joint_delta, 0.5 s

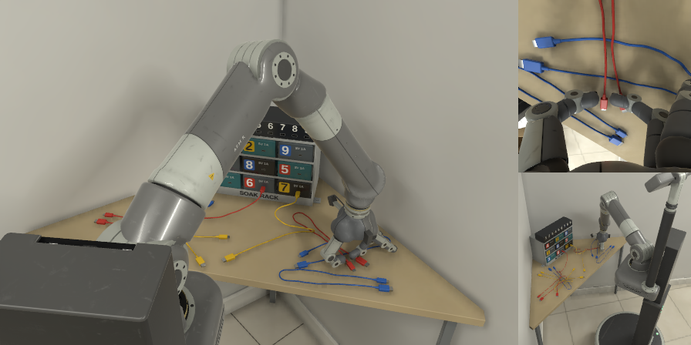R joints 23 57 -22 96 30 40 -24, 511 -356 14, 5 3 -100, 55 -84 0, 15, tips 0 -21 158, 30 123 158, 0 18 160, -30 125 157. Torso joints 813. Base. Camera -419 -239 955, 80 10 -59, 12 -99 -1

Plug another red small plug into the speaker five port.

R504508505497506490499496t500504500i500501499m500496500r500500501 B500500500
